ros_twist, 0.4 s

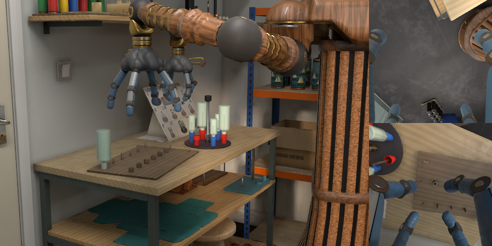R 575 -186 1082, -1 -1 -100, 66 75 -1, 73, tips 0 -46 179, 46 0 179, 0 46 179, -46 0 179. L 503 447 1136, 0 0 -100, 0 -100 0, 195, tips 0 110 179, 110 0 179, 0 -110 179, -110 0 179. Base. Camera -25 1847 1357, 27 -95 -18, -96 -27 0

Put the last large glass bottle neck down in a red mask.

right_twist: {linear: {x: 0.124, y: 0.201, z: -0.033}, angular: {x: 0.01, y: -0.01, z: -0.17}}
right_gripper: {position: 0.073}
right_thumb: {thumb_x: 0.000, thumb_y: 0.000, thumb_z: 0.000}
right_index: {index_x: 0.000, index_y: 0.000, index_z: 0.000}
right_middle: {middle_x: 0.000, middle_y: 0.000, middle_z: 0.000}
right_ring: {ring_x: 0.000, ring_y: 0.000, ring_z: 0.000}
left_twist: {linear: {x: 0.000, y: 0.001, z: 0.000}, angular: {x: 0.00, y: 0.00, z: 0.00}}
left_gripper: {position: 0.195}
left_thumb: {thumb_x: 0.000, thumb_y: 0.000, thumb_z: 0.000}
left_index: {index_x: 0.000, index_y: 0.000, index_z: 0.000}
left_middle: {middle_x: 0.000, middle_y: 0.000, middle_z: 0.000}
left_ring: {ring_x: 0.000, ring_y: 0.000, ring_z: 0.000}
cmd_vel: {linear: {x: 0.000, y: 0.000}, angular: {z: 0.000}}
